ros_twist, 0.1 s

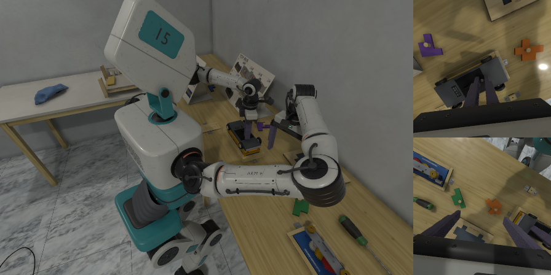R 400 -299 934, 0 0 -100, 0 100 0, 128. L 457 -55 848, 0 0 -100, -60 -80 0, 15. Base. Camera -156 -571 1506, 44 62 -65, 79 -61 -5

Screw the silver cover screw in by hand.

right_twist: {linear: {x: 0.000, y: 0.000, z: 0.000}, angular: {x: 0.00, y: 0.00, z: 0.00}}
right_gripper: {position: 0.128}
left_twist: {linear: {x: 0.000, y: 0.000, z: 0.000}, angular: {x: 0.00, y: 0.00, z: 2.17}}
left_gripper: {position: 0.015}
cmd_vel: {linear: {x: 0.000, y: 0.000}, angular: {z: 0.00}}
